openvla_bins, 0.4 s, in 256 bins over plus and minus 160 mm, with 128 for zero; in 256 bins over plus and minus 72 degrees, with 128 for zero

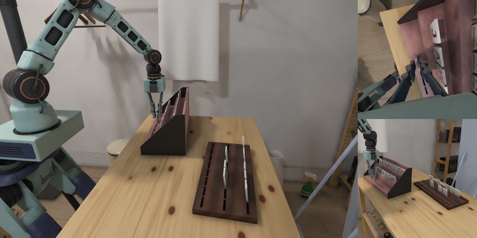R -110 -27 1132, 3 91 42, 100 0 -8, 15. Base. Camera 482, -3 -92 -38

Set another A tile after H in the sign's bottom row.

131 95 109 128 132 129 28 128 128 128
